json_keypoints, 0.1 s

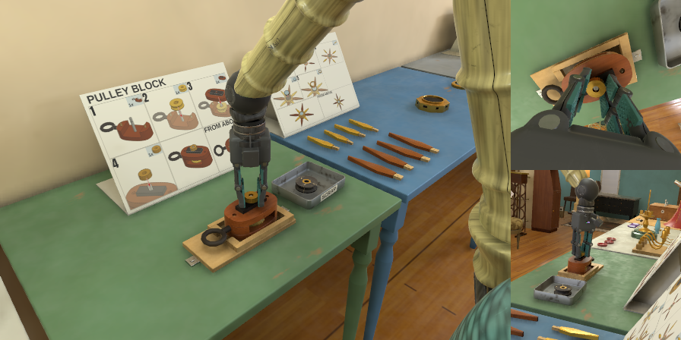R 558 -382 94, -1 0 -100, -89 -45 0, 27. Camera 255 269 569, 35 -79 -50, -92 -40 -1
{"arm": {"points": [558.4, -382.4, 214.3, 578.8, -371.3, 94.2, 536.5, -392.7, 94.4]}}

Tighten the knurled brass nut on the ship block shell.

{"arm": {"points": [558.1, -381.5, 215.0, 568.1, -380.7, 94.9, 547.2, -383.1, 95.0]}}
